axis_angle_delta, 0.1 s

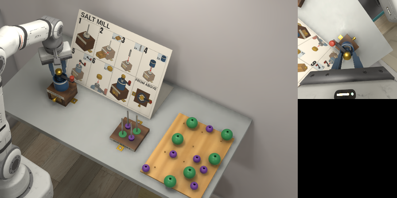R 461 93 152, 0 1 -100, -81 59 0, 32. Base. Camera -368 -847 1563, 51 33 -79, 56 -83 2

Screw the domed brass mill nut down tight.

position: 0.1 -0.1 0.0; rotation: 0.00 0.00 1.00 29.3
base: 0.0 0.0 0.0
